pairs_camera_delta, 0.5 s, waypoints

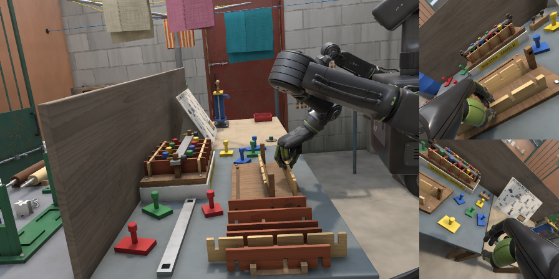R 407 -165 1450, 9 97 23, -96 3 27, 15, tips 15 32 124, 24 62 126, 6 62 126, -10 40 66, -22 39 60. L 257 84 1122, -1 95 30, 100 2 -3, 4, tips 15 -38 123, 23 -56 125, 6 -57 124, -10 -43 56, -22 -42 51. Base. Camera 436, -9 -97 -24

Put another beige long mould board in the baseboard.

R: position x=+0 y=+0 z=+0 grip=+1 thumb thumb_x=+0 thumb_y=+0 thumb_z=+0 index index_x=+0 index_y=+0 index_z=+0 ring ring_x=+0 ring_y=+0 ring_z=+0 little little_x=+0 little_y=+0 little_z=+0 | L: position x=+0 y=+0 z=+0 grip=+6 thumb thumb_x=+0 thumb_y=+4 thumb_z=+0 index index_x=+0 index_y=-3 index_z=+0 middle middle_x=+0 middle_y=-3 middle_z=+0 ring ring_x=+0 ring_y=+1 ring_z=+0 little little_x=+1 little_y=+1 little_z=+1
